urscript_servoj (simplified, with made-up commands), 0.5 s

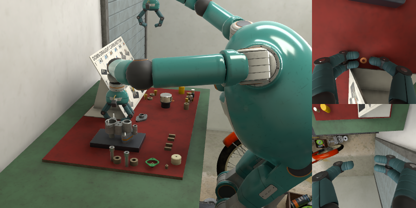R joints 112 85 -60 57 90 -113 -2, 540 -526 298, 1 0 -100, 100 1 1, 42, tips 0 -30 129, 12 29 130, -12 29 130. L joints 105 41 -83 82 -92 78 68, 553 58 10, 1 0 -100, 100 7 1, 20, tips 0 19 129, 12 -18 130, -12 -18 130. Torso joints 393. Base. Camera 188 1229 610, 16 -91 -39, -98 -18 2
right: servoj([1.9466, 1.4858, -1.0515, 0.9902, 1.5724, -1.9645, -0.0270])
right: rq_move(169)
right: set_thumb([0.000, -0.030, 0.129])
right: set_index([0.012, 0.029, 0.130])
right: set_middle([-0.012, 0.029, 0.130])
left: servoj([1.8352, 0.7089, -1.4452, 1.4250, -1.6129, 1.3598, 1.1914])
left: rq_move(214)
left: set_thumb([0.000, 0.019, 0.129])
left: set_index([0.012, -0.018, 0.130])
left: set_middle([-0.012, -0.018, 0.130])
set_torso([0.393])
set_base([0.000, 0.000, 0.0000])

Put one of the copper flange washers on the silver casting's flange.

right: rq_move(170)
left: servoj([1.8358, 0.7094, -1.4451, 1.4262, -1.6134, 1.3605, 1.1930])
left: rq_move(235)
left: set_thumb([0.000, 0.013, 0.129])
left: set_index([0.012, -0.014, 0.130])
left: set_middle([-0.012, -0.013, 0.130])
